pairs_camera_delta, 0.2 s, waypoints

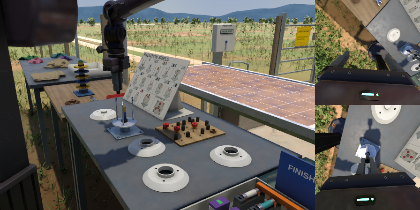R -157 -70 1014, 1 95 31, 50 -27 82, 13. L -528 -388 1161, 0 95 31, 94 10 -32, 110. Base. Camera 440, 0 -95 -32

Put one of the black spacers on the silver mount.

R: position x=-12 y=+10 z=+7 rotation rx=+0.4 ry=+0.6 rz=+0.3 grip=-13 | L: position x=+0 y=+0 z=-1 rotation rx=+0.1 ry=+0.0 rz=+0.0 | base forward=+0 left=+0 turn_left=+0.0
